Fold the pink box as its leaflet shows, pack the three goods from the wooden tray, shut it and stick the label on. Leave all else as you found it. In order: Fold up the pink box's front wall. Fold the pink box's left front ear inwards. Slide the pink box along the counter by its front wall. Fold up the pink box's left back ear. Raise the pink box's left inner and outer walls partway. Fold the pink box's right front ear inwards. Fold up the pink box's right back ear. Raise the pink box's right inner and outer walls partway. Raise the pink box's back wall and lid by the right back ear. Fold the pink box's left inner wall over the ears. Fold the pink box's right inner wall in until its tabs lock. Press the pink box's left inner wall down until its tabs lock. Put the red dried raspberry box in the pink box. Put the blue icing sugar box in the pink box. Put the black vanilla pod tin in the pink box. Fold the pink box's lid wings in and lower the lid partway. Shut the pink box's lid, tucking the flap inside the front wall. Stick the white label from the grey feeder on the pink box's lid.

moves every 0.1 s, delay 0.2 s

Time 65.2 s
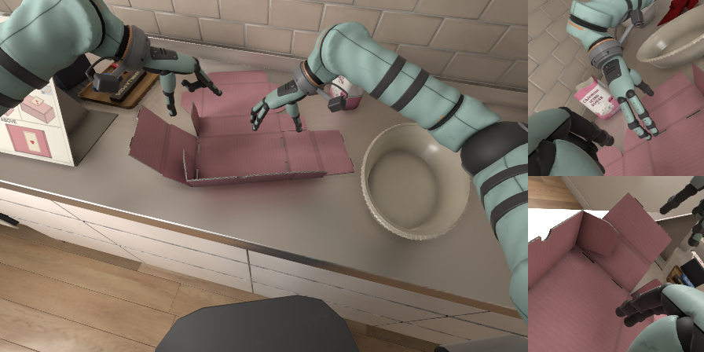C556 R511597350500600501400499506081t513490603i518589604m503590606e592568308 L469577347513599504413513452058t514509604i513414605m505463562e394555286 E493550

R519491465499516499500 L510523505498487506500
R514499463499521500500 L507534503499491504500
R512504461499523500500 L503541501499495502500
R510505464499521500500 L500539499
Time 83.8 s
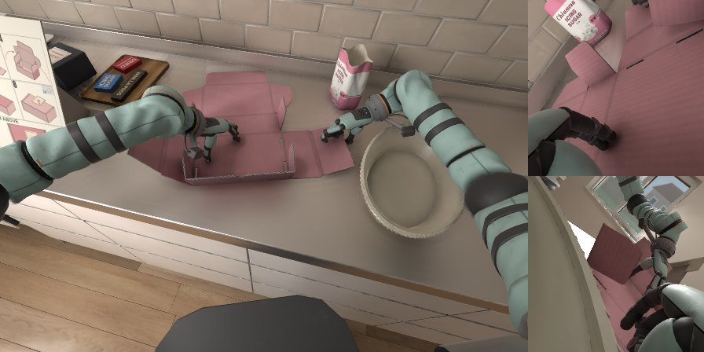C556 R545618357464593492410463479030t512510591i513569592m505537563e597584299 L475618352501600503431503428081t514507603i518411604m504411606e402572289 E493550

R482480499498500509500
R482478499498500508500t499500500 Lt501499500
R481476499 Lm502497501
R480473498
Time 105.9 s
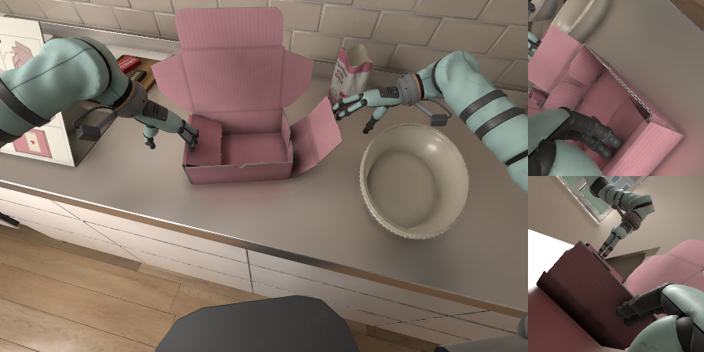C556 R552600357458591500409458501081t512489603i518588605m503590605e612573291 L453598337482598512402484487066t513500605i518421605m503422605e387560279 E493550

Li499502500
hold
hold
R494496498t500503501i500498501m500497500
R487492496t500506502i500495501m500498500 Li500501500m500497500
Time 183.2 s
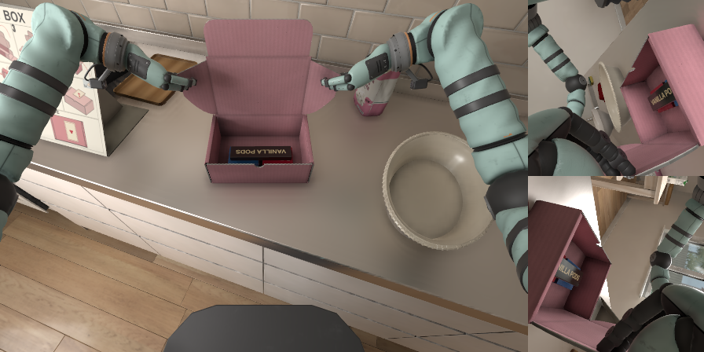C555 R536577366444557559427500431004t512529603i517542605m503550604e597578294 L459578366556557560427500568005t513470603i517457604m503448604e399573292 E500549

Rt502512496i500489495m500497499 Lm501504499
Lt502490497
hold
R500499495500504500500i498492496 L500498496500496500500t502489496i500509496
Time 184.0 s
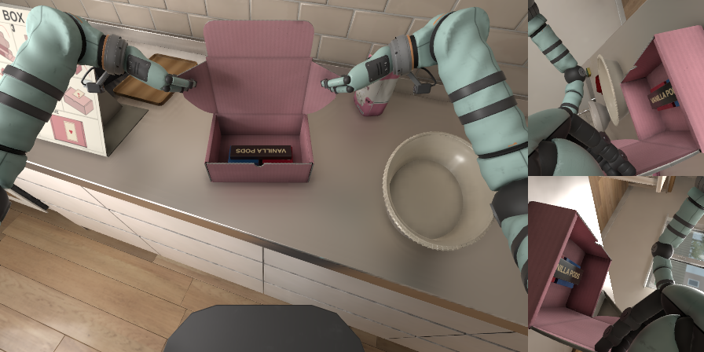C555 R536577363450559564421500439004t512530603i518541604m503551604e599579292 L459577364549559564421500561004t512470603i518458604m504449604e396574289 E500549

R488498483496523498500 L512498483496477502500
R484498485496523499500 L516499485496476502500
R482498488496524499500e497500504 L519498488496476501500
R481498491496523500500i499492497m500499500e490499509 L519498490496478500500t502487496i499508497
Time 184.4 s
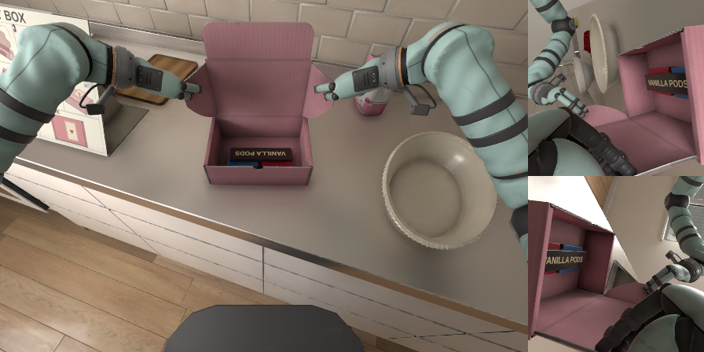C555 R532577357476564573405501468002t512530603i518541604m503549604e605581287 L463577357523564573405499531002t513470603i518459604m504452604e389574283 E500549

R481498494496521500500e486497513 L518498493496479500500m500501500
R482497496496519500500t502512496m500499500e483496516 L518497497496480500500
R484498498497517500500i498491496e481497516 L516498499497483499500t501487496i499510496m500501500
R489499496499512501500t502513496 L511499497499489498500m500501500
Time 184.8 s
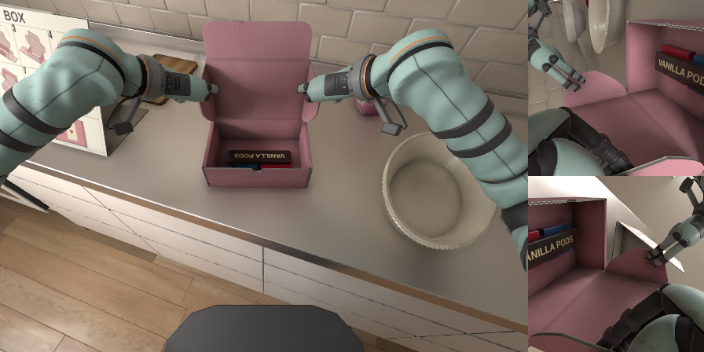C555 R525577354502569573400500502001t513530603i518540604m503547603e602580289 L470577354498569573400500497001t514469603i518459605m504453603e390570285 E500549

R496502491501503503500i499490496m500499500 L504503491501497497500i498511495
R500506486503496505500 L500507485503504496500
R502510482505492506500t501512496i500488495m500499500 L498511482505507494500
R503515481506491507500i496489495 L497515481506509493500
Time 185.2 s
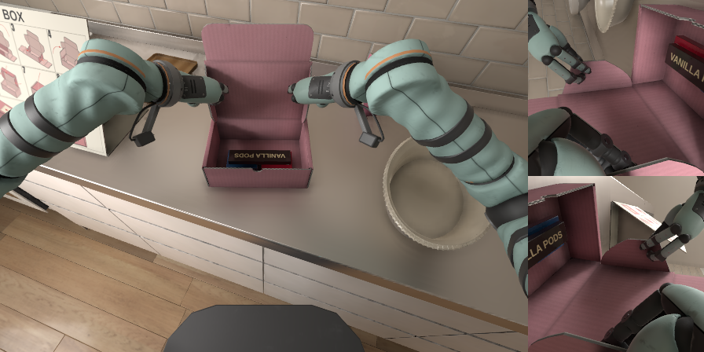C555 R522578351508569572401496514000t514531603i519541605m503546603e598581292 L474578351492569572401504485000t514470604i520460605m504454603e394572288 E500549

R504518482506491508500 L496517482506509492500
R504519485507491508500 L496519484506509492500t502486495
R504520487507492507500 L496520487506509493500
R505520489506492506500 L495520489506508493500
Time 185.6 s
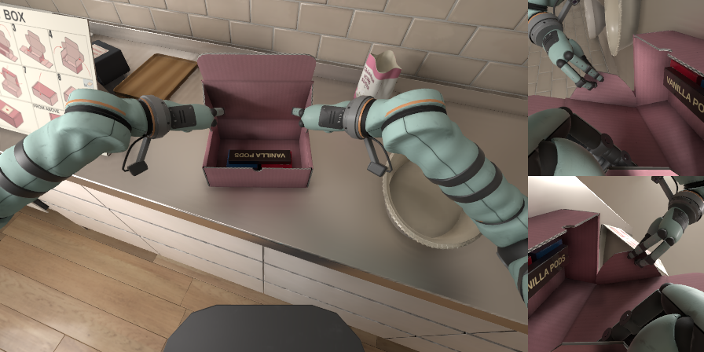C555 R523584344490562578401484500000t512531603i520540605m503546603e604591280 L473585344509562578401516499000t513470604i520460605m504454603e387580277 E500549

R505519491505492506500 L495519492505507494500
R504514495503495505500t504512496m500499500 L496514495504505496500t504487495i496511495
R503507498 L498506498502502498500
R502502500500499500500 Li496512494m500502499
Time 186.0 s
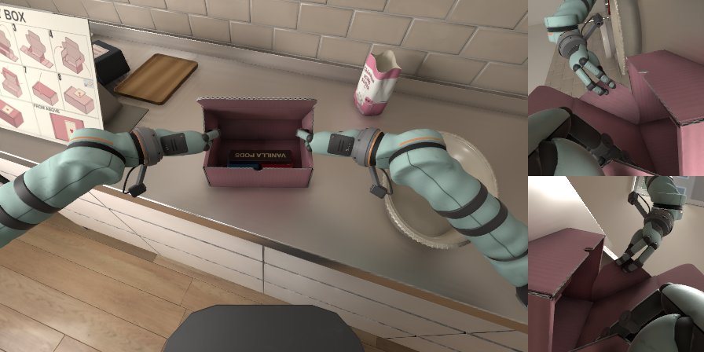C555 R524592340476553581404475487000t512532603i521540605m503546603e609598267 L471593340524553581404525512000t512468603i520459605m504454603e383585265 E500549

L500500500
R501501500
Rt505511496i495487494m501498498 Lt502495498i498507497m500501499
Lt499500500i499500500m500500501
Ri496486493 Lt500501500i500499500m500499500
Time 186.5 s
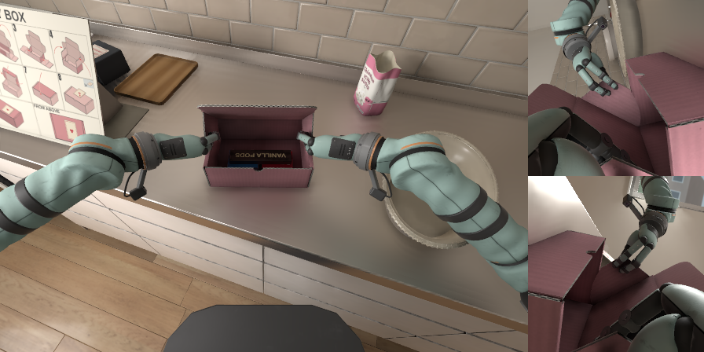C555 R524593339474552581404474486000t512532603i521541605m503546604e610598265 L471593340525552582404526513000t512467603i520458605m504453603e382585264 E500549

Lt500502500i500498500m500498500
Rt506510497i499488495m500498500 Lt501502500i500498500m500497500
Lt501503500i500497500m500497500
Lt501506501i499489500m500494501
Rt508512496i502490496 Li499486499
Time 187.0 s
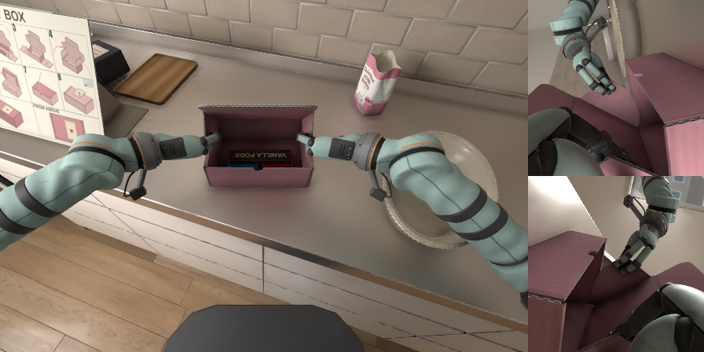C555 R524593339474552581404474486000t511532603i515542605m504546603e610598264 L471594340525552581404526513004t512470603i520455606m504451604e382585263 E500549

Lt500505501i498491499
Li499497500
L498494491
L494485478e491495486
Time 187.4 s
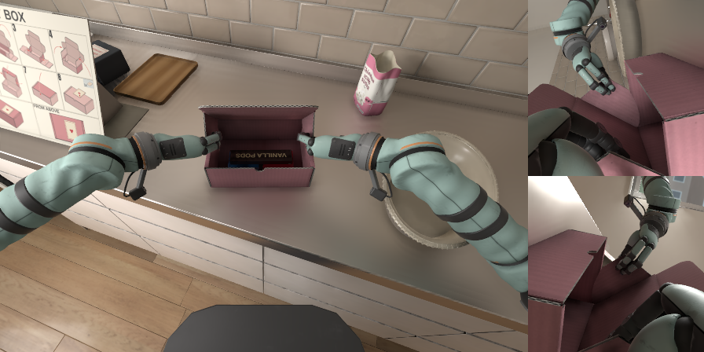C555 R524593340474553581404474486000t511531604i515541605m504545603e610598264 L471594340525552581404526513018t512475604i518443605m504446605e382585263 E500549

Re497503499 L493477471501502502500t500507500i500495500m499493500e486486486
L496474473503506507500
Ri501488495 L501473480505509512500m499495500
L506472485506512517500m500498500
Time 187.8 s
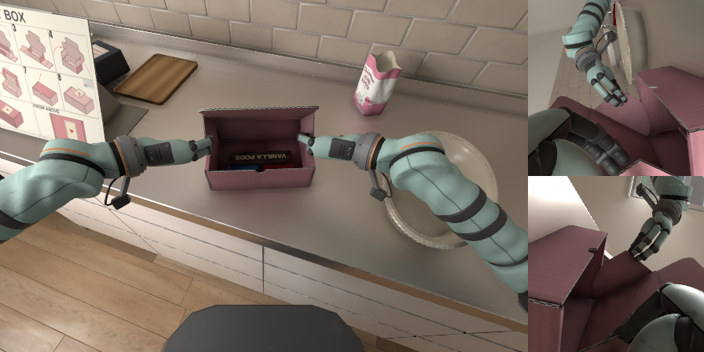C555 R524593340474552581404474486000t511531604i515541605m504545603e610599264 L469587330526552581404523516025t512479604i518442605m504442605e378582259 E500549

L508471487507515519500
L508470488507515520500
Rt508512496i501490496m500498499 L508470488507515520500
L508470487507515520500
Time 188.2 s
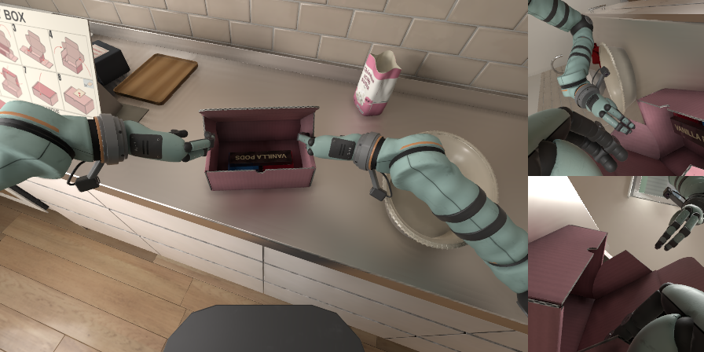C555 R524593340474552581404474486000t511531604i516541605m504545603e609599264 L471575324528551581407495535031t512483604i518439605m503438605e373563265 E500549

Ri499489495 L509471487507515519500
L510473489507515519500
L514476491507514519500
L519481494507514519500
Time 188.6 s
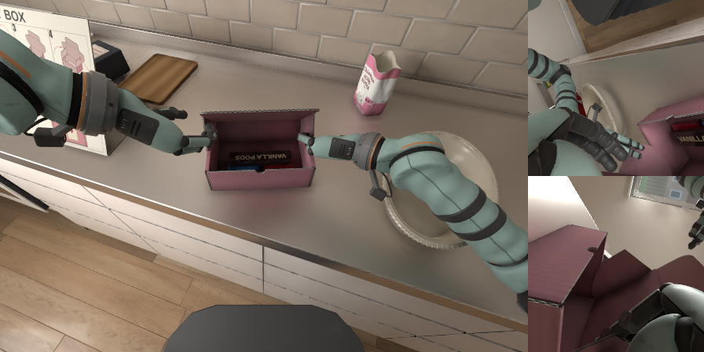C555 R524593340474552581404474486000t513531604i522540605m504545603e609599264 L474562319530551580423463552032t512483604i518439605m503438605e377547274 E500549

L526488498508515520500
Ri494489494 L533495502508515520500
L538500505507515520500
L540503507507515520500
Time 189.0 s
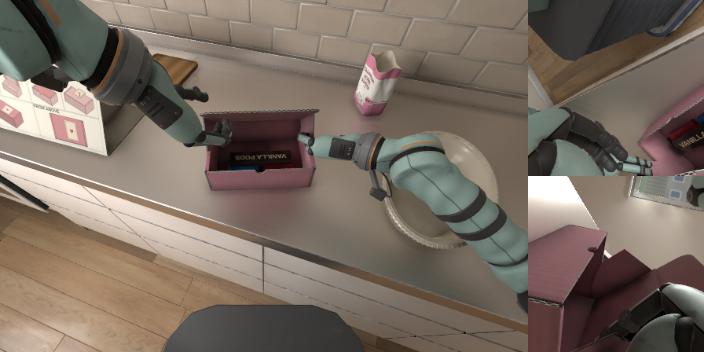C555 R524593340474552581404474486000t513531604i522540605m504545603e610599264 L484556317533551579452437561032t512483604i518439605m503438605e389536289 E500549

L541504507508514519500
L541505507508514519500
Rt507512495i495488494m500497498 L531504505506511515500
L514501501503505507500
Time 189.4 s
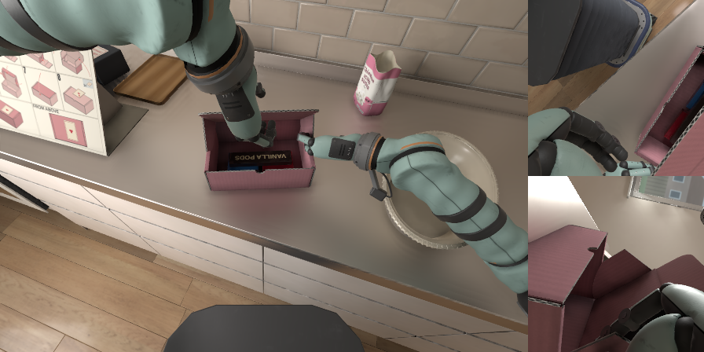C555 R524593339474552581404474486000t514531604i521540605m504545603e609599264 L502558321534553577488421560032t512483604i518439605m503438605e413528304 E500549

hold
hold
hold
L500499499500500499500
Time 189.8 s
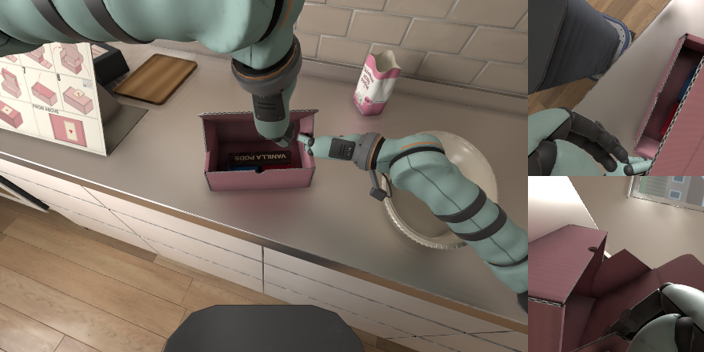C555 R524593339474553581404474486000t514532603i520541605m504546603e609599264 L508559322534554577501418557032t512483604i518439605m503438605e425524307 E500549

L501500500
L504505506
L507511511
L509514513
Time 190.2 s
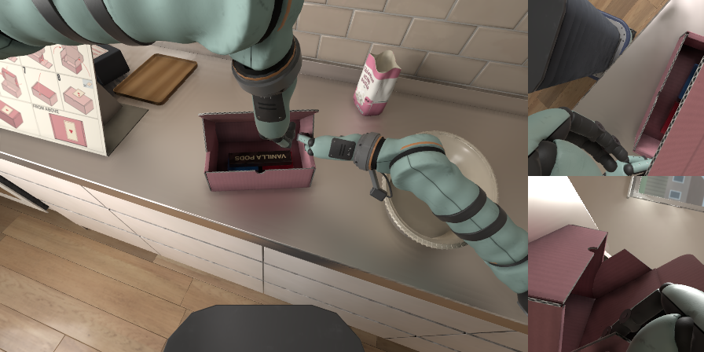C555 R524593339474553581404474486000t514532603i520541605m504546603e609599264 L508560322535554577501418557032t512483604i518439605m503438605e425525307 E500549

L509513513
L506507507
hold
hold
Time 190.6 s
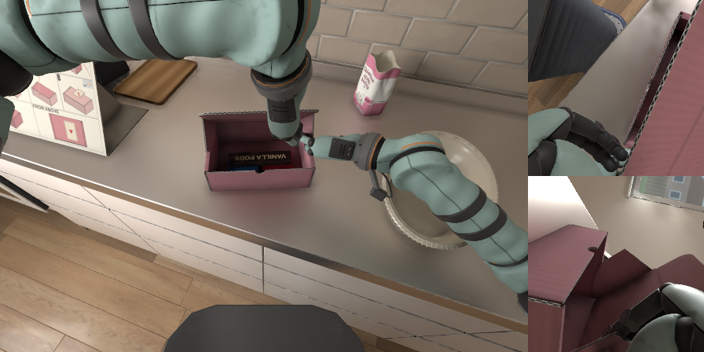C555 R524593339474553581404474486000t514532603i520541605m504546603e609599264 L512566328535554577501418558032t512483604i518439605m503438605e429530309 E500549

Lt501498500i500503500m500502500
L499499499t501495500i500505500m500504500
Li500505500m500504500
Li500505500m500504500
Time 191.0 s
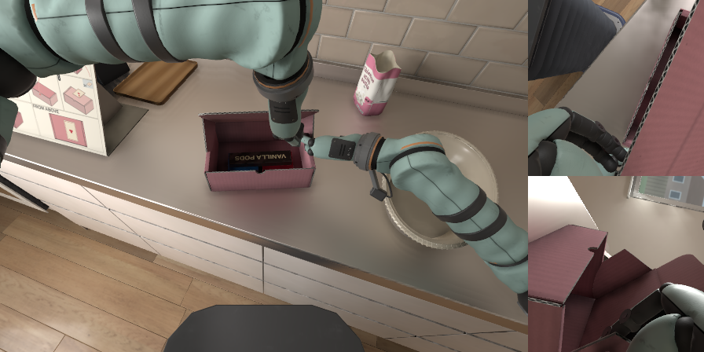C555 R524593339474553581404474486000t514532603i520541605m504546603e609599264 L513566328535554577501418557030t512482604i518440605m503439605e429531309 E500549

Lt500497500i500505500m500504500
Lt500497500i500505500m500504500
Lt500497500i500506500m500504500
Lt500497500i500506500m500504500
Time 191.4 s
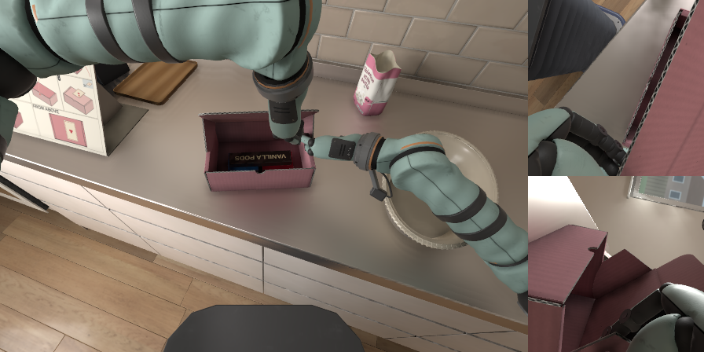C555 R524593339474553581404474486000t514532603i520541605m504546603e609599264 L513566328535554577501418557019t513477604i518446605m503444605e429531309 E500549

Rt507511497i497487494m500496498 Lt500497500i500506500m500504500
Lt499497500i500506499m500504500
Lt499496500i500506499m500504500
Rt507512496i500488495 Lt500496500i500504500m500504500
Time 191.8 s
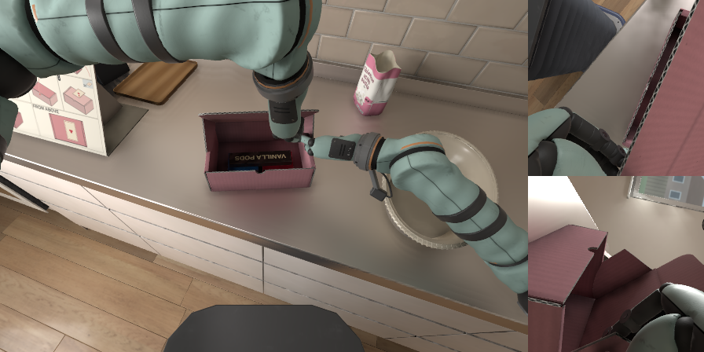C555 R524594339474553581404474486000t514532604i518541605m504545603e609599264 L513566328535554577501418557010t513474604i518453606m503449605e429531309 E500549

Lt500496500i500501500m500505500
Ri501490496 Lt500496500i500499500m500505500
Ri502492497 Lt500501500m500505500
Lt500497499i499504499m500500499
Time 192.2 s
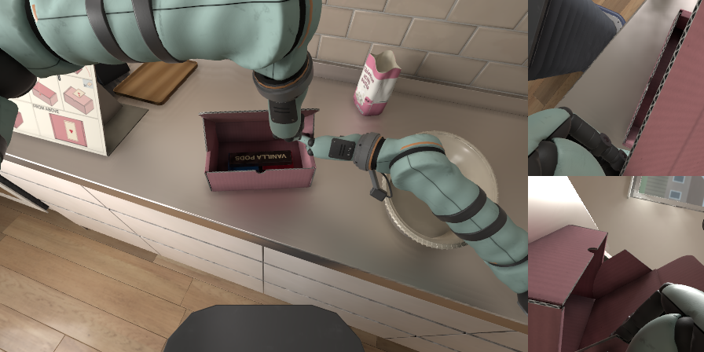C555 R524593339474553581404474486000t513531604i514541605m504545603e609599264 L513566328535554577501418557003t513471605i518456606m503454605e429531309 E500549

Rt506512495i502489496 Lt501492497i499509497m500500498
Lt502486495i499511496m500501498
hold
Ri496488495 Lt501488496
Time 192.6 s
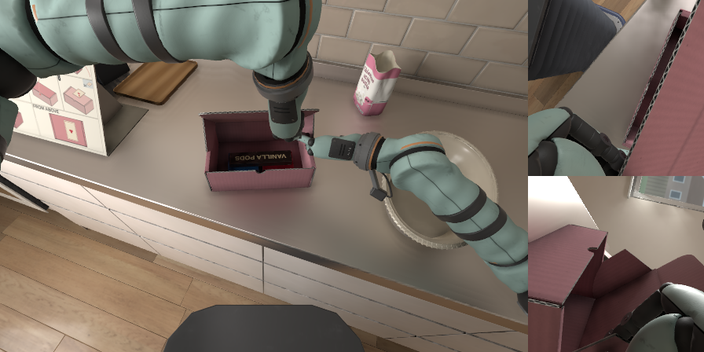C555 R524593339474553581404474486000t514531604i519541605m504545603e609599264 L513566328535554577501418557000t513469604i518457606m503456604e429531309 E500549

Li498510496
hold
Ri497490495
hold
Ri499491496
Rt506514495i502493497
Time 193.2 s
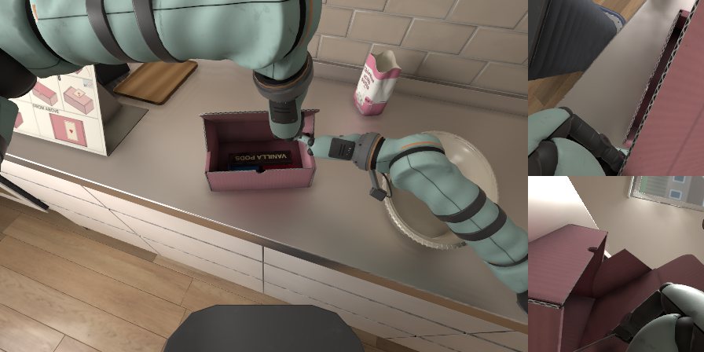C555 R524593339474553581404474486000t514530604i516540605m504544603e609599264 L513566329535554577500418557000t512469604i517457606m503457603e429531309 E500549

Rt503507498i501497499m500499499
Rt500499500i497499500m500499500
Rt500498500i497500500m500501500
Rt500497500i498500500
Rt500498500i499502500m500502500
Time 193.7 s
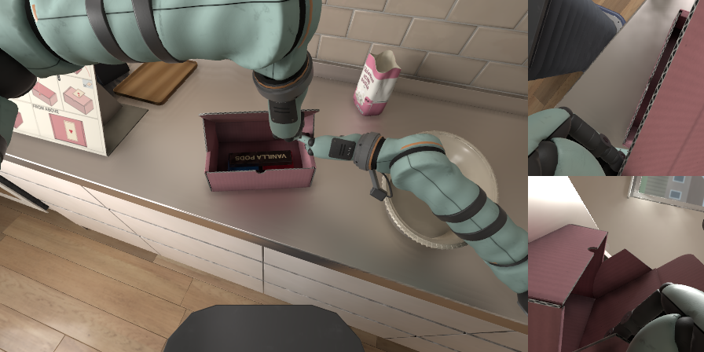C555 R524593339474553581404474486001t513530604i517542605m504545603e609599264 L513566328535554577501418557000t512468604i517457606m503457603e429531309 E500549

Rt500497500i499503500m500503500
Rt500494500i500510499m500508501
Rt500495501i501514499m500507502
Rt500498501i501515500
Ri502508500m499503501
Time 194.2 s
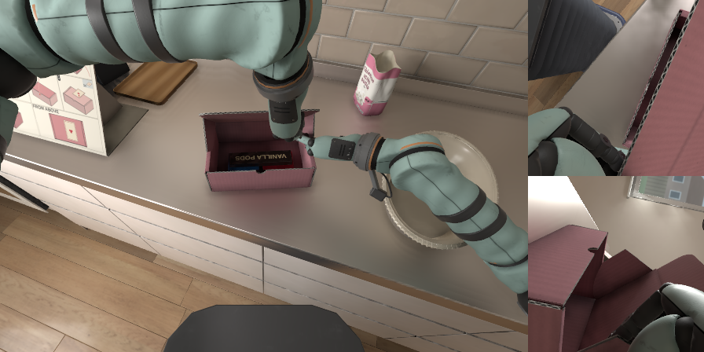C555 R524594339474553581404474486008t513526604i514544606m504549603e609599264 L513566328535554577501418557000t512468604i517457606m503457603e429531309 E500549

R502493491i502502501
R507484476i502499500
R517480472t500495500i501504500m500506500
R529482480t500489500i501510500m500511501
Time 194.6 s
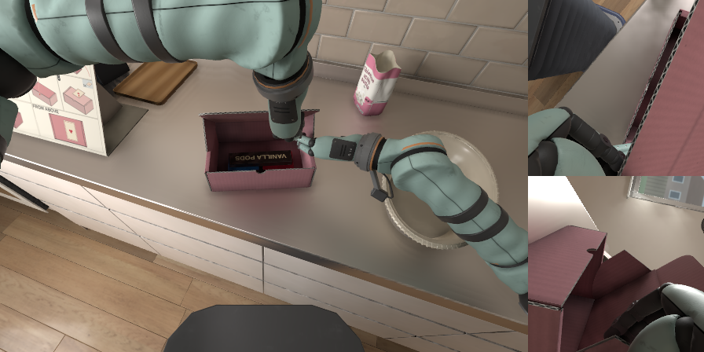C555 R525593338474553581404474486020t513523605i516556605m503555605e610599263 L513566328535554577501418557000t512469604i517457606m503457603e429531309 E500549

R533487496498497501500t500495500i500504500m500504500e530467484
R530491513493493503500t500493500i500506500m500506500e522464499
R522493528488489505500t500491500i500509500m500509500e508474518 Le501505501
R512493536484484506500t500485500i500515500m500515500e490490536
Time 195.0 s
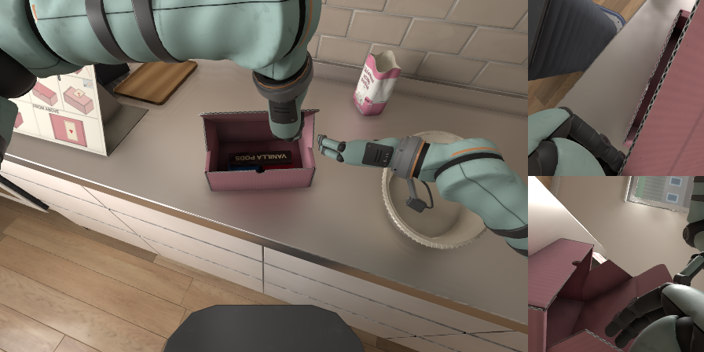C555 R536586331472554580405474485034t513516605i518563605m503563605e622588255 L513566329535554577501418557000t512469604i517457606m503457603e429531309 E500549

R505492538482482508500t500482500i500517500m500517500e479497547
R501492538482482509500t500483499i500517499m500517500
R497494535483483508500i500511499
R490496531485485506500t500494499e461493548
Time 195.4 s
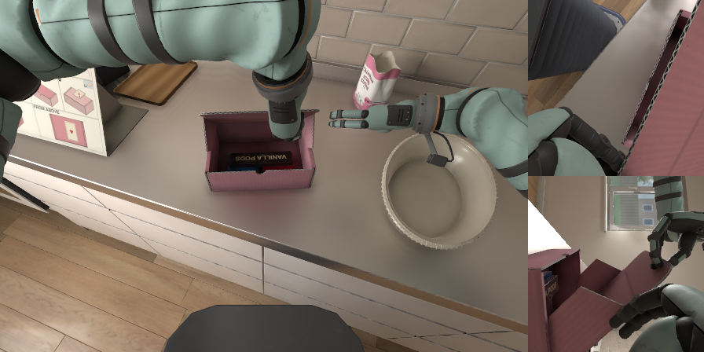C555 R542584345451566557413460472061t513503605i517576606m503576605e619582269 L513566329535554577500418557000t512469604i517457606m503457603e429532309 E500549

R479500524488488505500e455501542
R468504517490490504500e450508534
R461507514492492502500e448509529
R459507513493493502500e446504525
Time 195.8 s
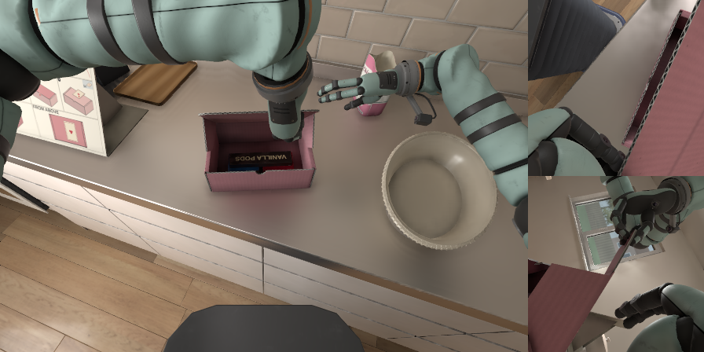C555 R537583358433569527426443463081t513491604i518587605m503587605e602580289 L513566328535554577501418557000t512469604i517457606m503457603e429532309 E500549

R460508512493494502500e446498522
R462510511493494502500e447489520
R470516506495496501500e458491514 Lt501489496m500502499
R484524500498499499500e476500504
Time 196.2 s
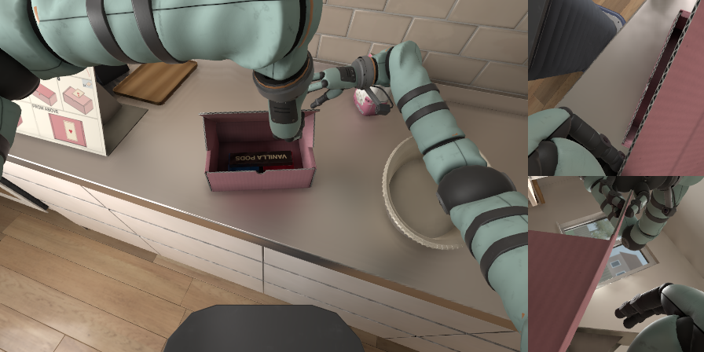C555 R520587363428568510434436461081t513491604i518587605m503587605e579581300 L513566328535554577501418557000t512469604i517457606m503457603e430532309 E500549

R496524496500501497500
R500517494501502497500
R500509494501502497500
R500503496
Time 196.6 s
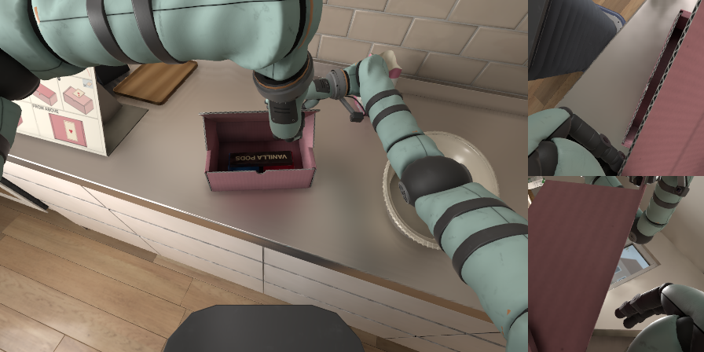C555 R512596364428569504435434462081t513491604i518587605m503587605e568581303 L513566328535554577500418557000t512469604i517457605m503457603e430532309 E500549

hold
Rt503500500
hold
Rt504500500 L500501497506498501500
Rt504499500 L501506494516494501500
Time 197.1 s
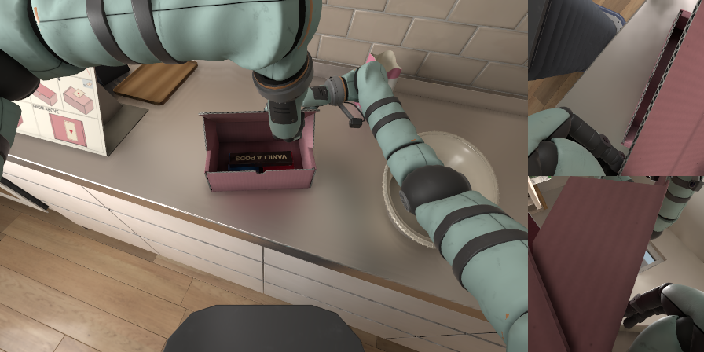C555 R512599364430571506433436462081t510492604i518587605m503587605e569584301 L513566328535554577500418557000t512469604i517457605m503457603e430532309 E500549

L501512491524493501500
Rt504499500 L501517489527495502500
Rt505499500 L501522490527497502500
L500525493526497501500m500499501e527513503
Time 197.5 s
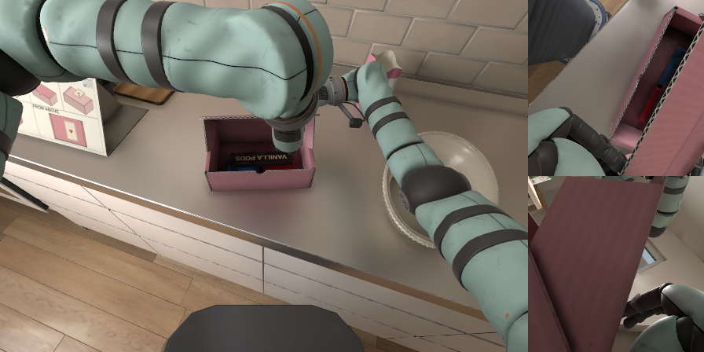C555 R512599364430571506433436462081t511492604i518587605m503587605e569584301 L513568326528536589498408538000t512470604i517458605m503458603e433530309 E500549

Rt506500500 L500526497524497501500e528518503
L500526501522498501500t500485495i500504498e526521502
Rt508502501 L501525505519498501500e520523502
Rt509502501 L501522508515498501500
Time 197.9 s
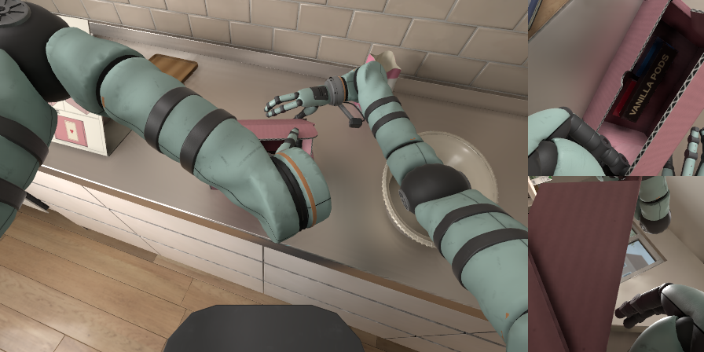C555 R512599364430571506433436462081t509489603i518587605m503587605e568584302 L513577323524499597500400500001t512473605i517462604m503458603e444533311 E500549

L499519509511499501500
R500499498t508502500 L499517510507499500500
Rt508502500 L499512509504499500500
Rt508503500 L498506505
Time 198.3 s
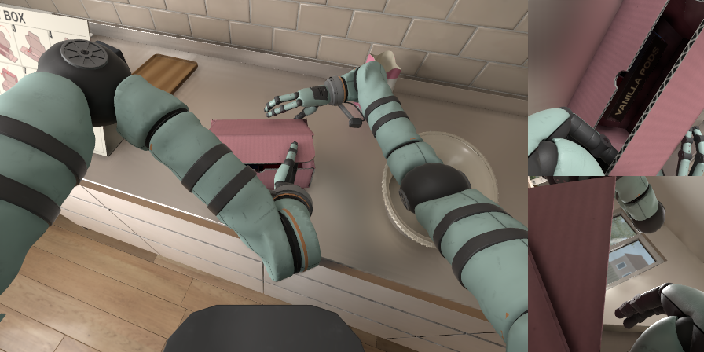C555 R511599364430571505433436462081t511490603i518587605m503587605e568583302 L513586326522476595501403476001t511473605i517461604m503458604e451543311 E500549

Rt509503501
Rt508503501
Rt507504501
Rt508504501
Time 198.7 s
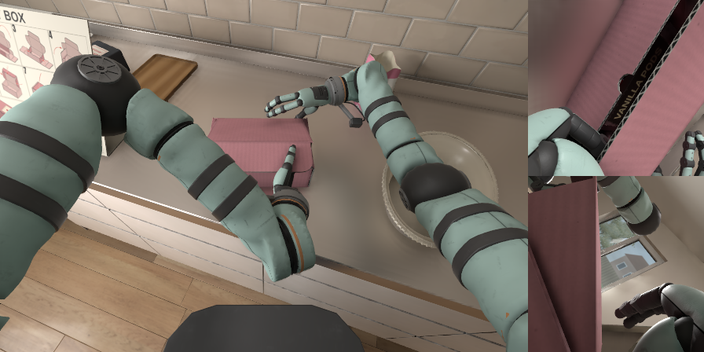C555 R512600364430571505433436461081t511492603i518587605m503587605e568583302 L513590327522473594501404472000t510472604i517461604m503458604e452546311 E500549

Lt501492498i500501500
Rt508503500 Lt499500500i500501500
Lt500501500i500499500m500499500
Lt500502500i500499499m500498500
Rt503501500 Lt500501500i500497500m500497500
Rt501501500 L500498501t500502500i500496500m500496500
Rt503501500
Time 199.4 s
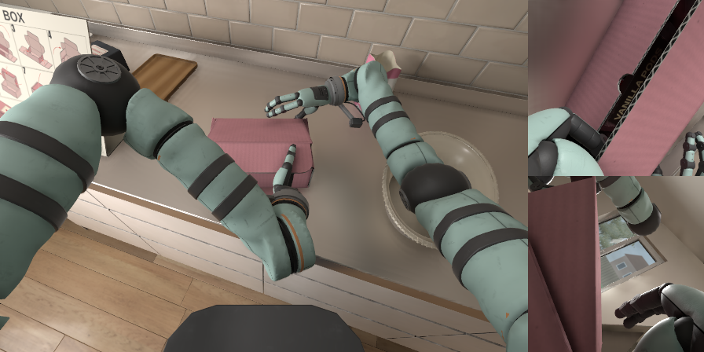C555 R512600364430571505433436461080t513494603i518587605m503587605e568583302 L513590327521473594501404473004t510475605i517460604m503457604e452546311 E500549

Rt501502500 Lt501501499
Rt505502500
Rt503502501
Rt507500500 L499498497498501500500
